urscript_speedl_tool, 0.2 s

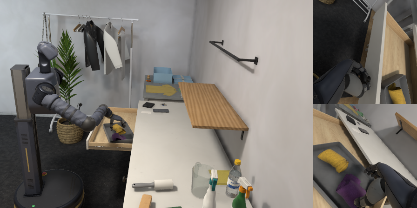R -253 923 1890, 9 99 5, 83 -10 55, 81, tips 15 -1 124, 21 94 126, 4 95 125, -12 95 122, -28 96 106. L -484 1012 2120, 94 29 -19, 7 -69 -72, 17, tips 15 -32 123, 21 -62 124, 3 -64 124, -13 -62 122, -27 -63 110. Base. Camera 1042, 2 35 94, 100 -6 0

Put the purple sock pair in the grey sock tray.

speedl(in_tool([0.007, -0.019, 0.021, 0.00, 0.00, 0.00]), a=5) # right
rq_move(64) # right
set_thumb([0.000, 0.014, -0.002]) # right
set_index([0.000, -0.011, -0.001]) # right
set_middle([0.000, -0.017, 0.000]) # right
set_ring([0.000, -0.008, 0.000]) # right
set_little([0.000, -0.017, 0.008]) # right
speedl(in_tool([0.000, 0.000, 0.000, 0.00, 0.00, 0.00]), a=5) # left
rq_move(251) # left
set_thumb([0.000, 0.000, 0.000]) # left
set_index([0.000, 0.000, 0.000]) # left
set_middle([0.000, 0.000, 0.000]) # left
set_ring([0.000, 0.000, 0.000]) # left
set_little([0.000, 0.000, 0.000]) # left
set_base([0.000, 0.000, 0.00])
